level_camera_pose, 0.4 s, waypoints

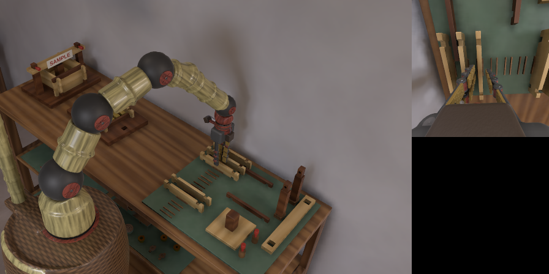R 125 1290 1338, 0 100 0, -64 0 -77, 28. Base. Camera 2161, 3 66 75, 100 -5 0
R531822585500600500436500423028 B500500500

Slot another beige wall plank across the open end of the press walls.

R531827585500600500436500423028
